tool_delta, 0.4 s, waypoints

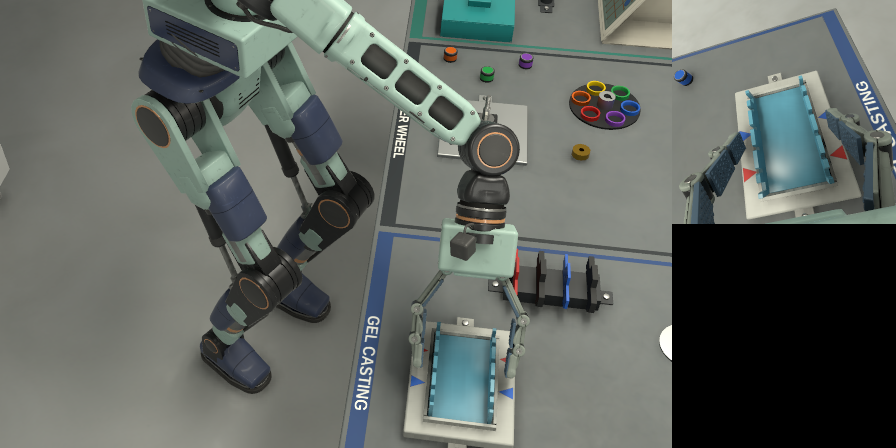R 166 1001 686, -9 79 -61, -99 0 14, 107. Base. Camera 1850, 0 73 68, 100 0 0

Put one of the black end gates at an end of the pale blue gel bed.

R504500495500500500500 B500500500
